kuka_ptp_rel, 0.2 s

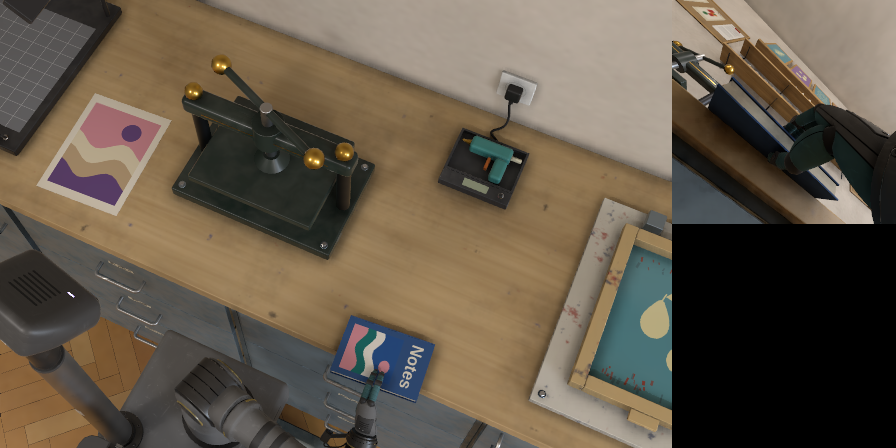R joints 106 77 16 107 -107 -106 1, 268 -255 869, 99 9 -9, 9 1 100, 15, tips 13 28 104, 18 55 105, 3 55 105. Torso joints 533. Camera -242 -388 2645, 40 18 -90, 42 -91 1

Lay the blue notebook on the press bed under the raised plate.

PTP_REL {A1 0.17, A2 -0.63, A3 0.71, A4 1.13, A5 0.09, A6 -0.19, A7 0.10}
GRIP(0.0)
